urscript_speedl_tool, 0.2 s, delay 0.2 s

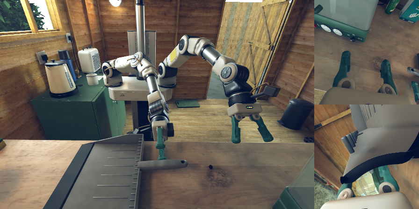R 16 323 305, 3 12 -99, 10 99 13, 47. L 251 260 293, 6 64 -77, -100 0 -8, 72. Camera 1254, 1 49 87, 100 -1 0

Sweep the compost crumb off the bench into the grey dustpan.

speedl(in_tool([-0.004, 0.000, 0.103, 0.00, 0.00, 0.00]), a=5) # right
rq_move(88) # right
speedl(in_tool([0.000, 0.000, 0.000, 0.00, 0.00, 0.00]), a=5) # left
rq_move(0) # left
